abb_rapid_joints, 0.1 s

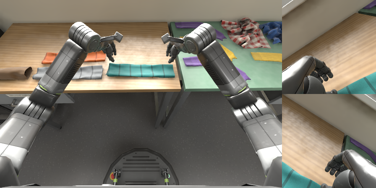R joints 54 28 -38 100 31 -82 42, 597 -140 831, 5 15 -99, 100 2 6, 28, tips 15 25 124, 21 68 125, 4 69 125, -12 69 122, -28 71 109. L joints 55 26 -38 98 29 -83 42, 605 138 830, 6 -14 -99, -100 0 -6, 28, tips 15 -26 124, 21 -68 125, 4 -68 125, -13 -69 122, -28 -70 109. Torso joints 203. Base. Head 0 52. Camera 134 0 1270, 50 0 -86, 0 -100 0
T_ROB_R: MoveAbsJ [54.3,27.7,-38.0,99.6,31.4,-82.3,42.0], vmax, fine, tool0;
T_ROB_R: g_MoveTo 27.9;
T_ROB_R: Set_thumb [14.6,25.5,123.9];
T_ROB_R: Set_index [21.2,68.1,125.2];
T_ROB_R: Set_middle [3.9,68.6,125.0];
T_ROB_R: Set_ring [-12.4,68.6,121.5];
T_ROB_R: Set_little [-27.7,70.9,109.2];
T_ROB_L: MoveAbsJ [54.8,25.8,-37.8,97.8,29.1,-83.1,41.7], vmax, fine, tool0;
T_ROB_L: g_MoveTo 27.7;
T_ROB_L: Set_thumb [14.6,-25.5,124.3];
T_ROB_L: Set_index [21.2,-67.9,125.4];
T_ROB_L: Set_middle [3.9,-68.5,125.1];
T_ROB_L: Set_ring [-12.8,-68.7,121.8];
T_ROB_L: Set_little [-28.0,-70.4,109.3];
Set_torso [202.7];
Set_base [0.0,0.0,0.0];
Set_head [0.0,51.9];

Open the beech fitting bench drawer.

T_ROB_R: MoveAbsJ [54.3,27.8,-38.1,99.8,31.3,-82.4,42.2], vmax, fine, tool0;
T_ROB_R: g_MoveTo 28.1;
T_ROB_R: Set_thumb [14.7,25.3,123.9];
T_ROB_R: Set_index [21.1,68.1,125.1];
T_ROB_R: Set_middle [3.9,68.7,124.9];
T_ROB_R: Set_ring [-12.4,68.7,121.5];
T_ROB_R: Set_little [-27.6,71.1,109.2];
T_ROB_L: MoveAbsJ [54.7,26.0,-37.7,98.0,29.2,-83.2,41.7], vmax, fine, tool0;
T_ROB_L: g_MoveTo 27.8;
T_ROB_L: Set_thumb [14.6,-25.7,124.3];
T_ROB_L: Set_middle [3.9,-68.1,125.1];
T_ROB_L: Set_ring [-12.7,-68.2,121.7];
T_ROB_L: Set_little [-27.9,-70.1,109.4];
Set_base [-2.3,3.4,0.0];
Set_head [-0.1,51.9];
